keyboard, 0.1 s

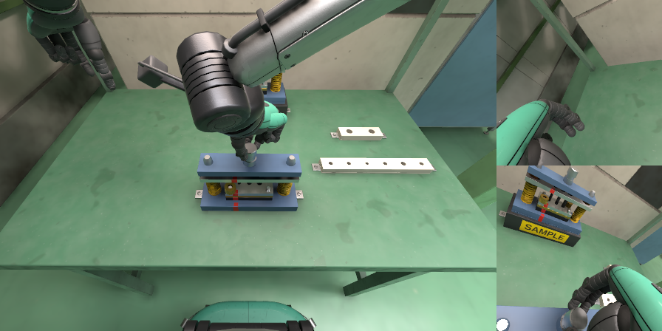R 1 291 272, -3 100 4, 48 -2 88, 19, tips 14 29 124, 24 62 125, 6 65 126, -10 42 56, -22 41 51. L -284 205 385, -1 100 -1, 71 0 -71, 62, tips 15 -8 124, 23 -85 125, 6 -86 126, -10 -40 66, -21 -39 60. Base. Head 0 44. Camera 465, 0 78 62, 100 0 0

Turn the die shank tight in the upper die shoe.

R> e11 x15
